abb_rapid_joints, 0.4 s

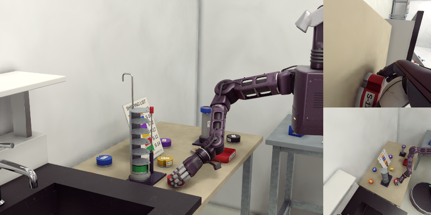R joints 79 22 -126 99 -18 -41 50, 535 26 21, 79 -7 -61, 9 100 1, 81, tips 12 -11 103, 17 86 105, 3 90 105, -11 90 102, -23 85 87. Torso joints 650. Base. Camera 391 1507 678, 13 -96 -24, -99 -14 0
MoveAbsJ [78.7,22.4,-126.3,98.5,-17.6,-40.6,50.1], vmax, fine, tool0;
g_MoveTo 80.6;
Set_thumb [12.3,-10.7,103.2];
Set_index [17.3,86.1,105.2];
Set_middle [3.0,89.9,105.4];
Set_ring [-10.5,90.0,102.4];
Set_little [-23.2,85.0,87.3];
Set_torso [650.0];
Set_base [0.0,0.0,0.0];

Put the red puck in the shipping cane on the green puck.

MoveAbsJ [71.5,29.4,-119.5,94.3,-46.2,-25.6,54.1], vmax, fine, tool0;
Set_thumb [12.3,-10.8,103.4];
Set_index [17.3,88.3,104.5];
Set_middle [3.1,89.9,105.4];
Set_little [-24.0,87.7,85.5];
Set_base [-0.1,0.2,0.0];
